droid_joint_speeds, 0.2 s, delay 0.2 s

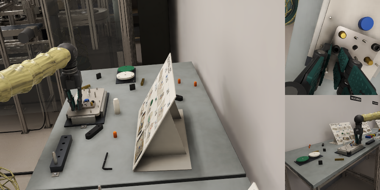R joints 112 78 66 126 -88 -85 -17, 559 -398 72, 1 0 -100, 90 -43 1, 16. Torso joints 614. Base. Camera 227 -1653 672, 42 80 -42, 86 -50 -8

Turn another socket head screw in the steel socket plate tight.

[0.07, -0.01, -0.08, 0.06, 0.01, 0.03, 1.88, 1.00, 0.000, 0.000, 0.000, 0.00]
